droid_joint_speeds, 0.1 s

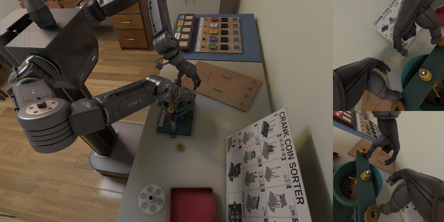R joints 110 41 -120 103 89 -35 20, 553 -103 987, -1 0 -100, 72 69 0, 56, tips 9 5 104, 20 74 105, 5 75 105, -8 34 55, -18 33 50. L joints 111 20 -119 100 67 -52 78, 559 9 987, -1 0 -100, -97 24 1, 56, tips 16 -6 105, 20 -75 106, 6 -75 105, -8 -34 56, -18 -33 50. Torso joints 724. Base. Camera 629 -542 1556, -19 57 -80, 98 19 -10

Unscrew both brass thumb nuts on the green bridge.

[0.09, 0.18, -0.05, 0.36, -0.27, -0.03, 0.30, 0.30, 0.000, 0.000, 0.000, 0.000, 0.000, 0.000, 0.000, 0.000, 0.000, 0.000, 0.000, 0.000, 0.000, 0.000, 0.000, 0.07, 0.21, -0.04, 0.34, -0.20, -0.09, 0.22, 0.30, -0.014, -0.007, -0.007, 0.000, 0.000, 0.000, 0.000, 0.000, 0.000, 0.000, 0.000, 0.000, 0.000, 0.000, 0.000, -0.001, 0.000, 0.000, 0.00]
